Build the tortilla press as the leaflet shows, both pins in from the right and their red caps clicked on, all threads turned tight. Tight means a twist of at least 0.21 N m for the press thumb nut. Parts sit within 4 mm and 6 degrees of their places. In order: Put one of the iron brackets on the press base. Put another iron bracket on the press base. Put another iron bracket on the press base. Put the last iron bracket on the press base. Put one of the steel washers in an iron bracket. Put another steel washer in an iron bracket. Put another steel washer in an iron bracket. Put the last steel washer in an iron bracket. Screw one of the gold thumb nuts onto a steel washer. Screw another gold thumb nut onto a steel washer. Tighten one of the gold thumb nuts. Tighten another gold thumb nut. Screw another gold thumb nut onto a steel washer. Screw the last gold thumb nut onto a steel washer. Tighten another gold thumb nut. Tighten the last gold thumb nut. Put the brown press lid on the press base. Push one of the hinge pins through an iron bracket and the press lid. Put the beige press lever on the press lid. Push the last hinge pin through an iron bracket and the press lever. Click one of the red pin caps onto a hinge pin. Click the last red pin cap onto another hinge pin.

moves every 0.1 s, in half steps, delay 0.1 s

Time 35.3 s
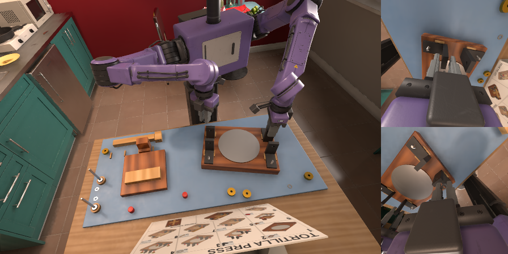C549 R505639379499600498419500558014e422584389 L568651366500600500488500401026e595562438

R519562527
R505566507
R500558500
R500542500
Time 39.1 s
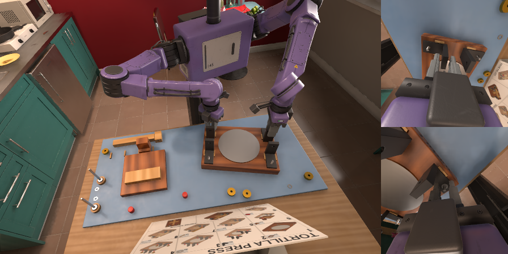C549 R510663386500600500420500560024e428591384 L568651366500600500488500401026e595562438

R500436500
R500408500
R496406500500506500500
R468430482500532500500
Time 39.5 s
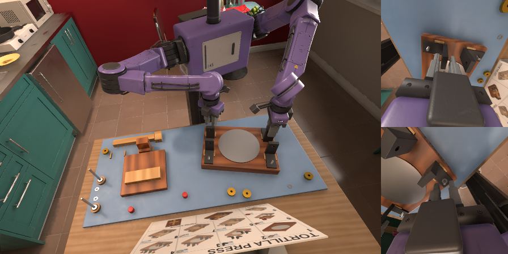C549 R510654386500600500420500560024e427587385 L568651366500600500488500401026e595562438

R435464459502560499500
R401494437502576499500
R382510427500576500500
R374518424501572502500
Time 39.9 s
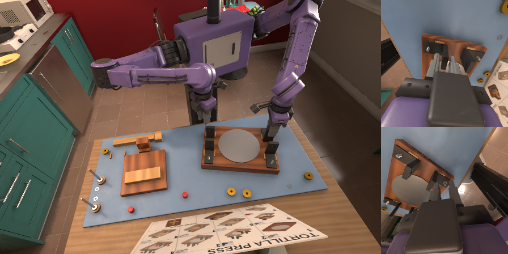C549 R497645377501600500447500585024e412591396 L568651366500600500488500401026e595562438

R374522424501568502500
R374524424499564503500
R374524422499562503500
R374526422499562503500
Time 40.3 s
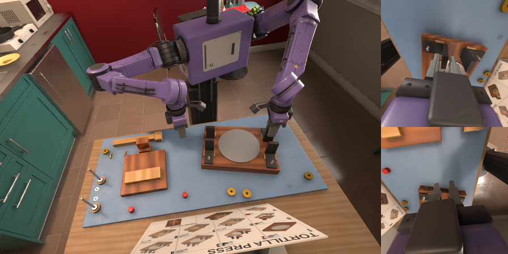C549 R474648363501600500488500599024e402603409 L568651366500600499488500401026e595562438

R371526421501562502500
R372528423501562502500
R372528423499562503500
R374528422500560504500
